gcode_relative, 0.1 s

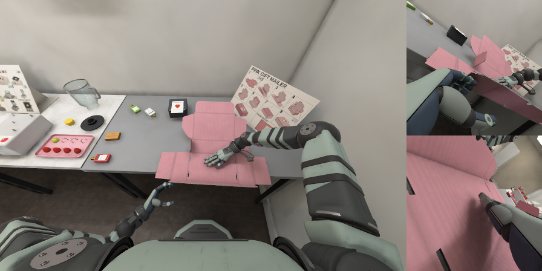R 464 -93 777, -3 17 -99, -29 94 17, 25, tips 46 87 63, 23 120 83, 4 129 85, -15 120 84. L 289 137 835, 17 -98 -4, -98 -18 7, 62, tips 13 -2 104, 18 -76 105, 4 -77 105, -11 -77 102. Base. Head 0 52. Camera 125 1 1454, 62 0 -79, 0 -100 0

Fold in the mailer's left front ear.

T1 G91 G1 X0.0 Y0.0 Z0.0 A0.0 B0.0 C0.0 S9.8
T2 G91 G1 X0.4 Y0.0 Z-0.2 A0.0 B0.0 C0.0 S61.4
